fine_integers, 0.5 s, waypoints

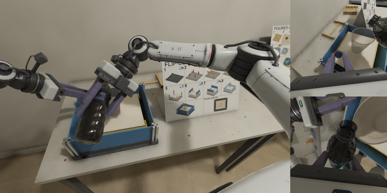R 442 24 1030, -28 75 -60, -10 -64 -76, 68. L 632 47 978, 29 -63 -72, -91 -41 0, 30. Base. Head -23 43. Camera 147 -32 1349, 68 -28 -68, -39 -92 0
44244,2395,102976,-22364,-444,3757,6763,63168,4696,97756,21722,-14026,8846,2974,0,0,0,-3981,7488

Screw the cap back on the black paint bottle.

44225,2299,103320,-22135,-271,4169,6131,63164,4647,97804,21721,-14027,8848,150,48,20,5,-3883,7466
